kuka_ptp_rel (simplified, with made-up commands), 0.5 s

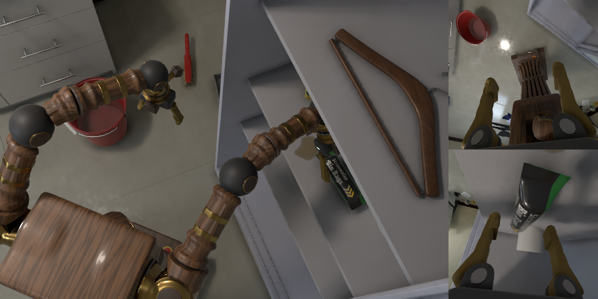R joints 118 4 -39 45 -6 -84 -76, 527 -529 966, -35 -53 -77, 80 -60 6, 81. L joints 148 -9 35 73 -12 -75 38, 467 -5 1027, 0 0 -100, 0 -100 0, 100. Torso joints 265. Camera -15 -337 2291, 33 9 -94, 37 -93 4

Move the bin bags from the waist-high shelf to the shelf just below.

R: PTP_REL {A1 -0.90, A2 0.95, A3 0.20, A4 4.71, A5 -0.34, A6 5.99, A7 0.65}
